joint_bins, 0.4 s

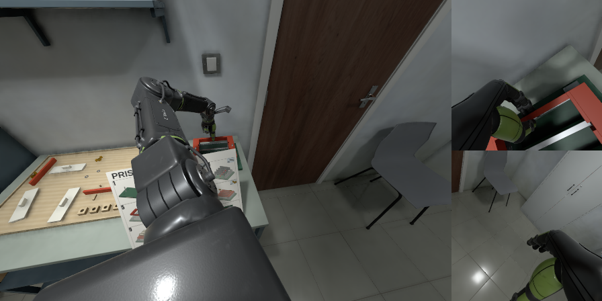R joints 128 93 -83 125 -85 96 -147, 331 -378 1211, 0 0 -100, 100 1 0, 96, tips 15 -12 123, 21 106 124, 4 106 125, -13 107 122, -28 104 102. L joints 26 99 -63 69 98 -46 52, 266 728 891, -6 -31 -95, -24 -92 32, 7, tips 16 -36 124, 23 -58 126, 7 -59 127, -10 -43 56, -22 -41 51. Torso joints 459. Base. Head 66 43. Camera 55 79 1433, 30 67 -68, 91 -41 0

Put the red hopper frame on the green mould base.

128 128 128 128 128 128 128 255 128 128 128 128 128 128 128 128 128 128 128 128 128 128 128 126 124 125 126 126 135 131 0 128 128 128 128 129 128 128 129 127 128 128 128 128 128 128 128 128 128 128 128 128
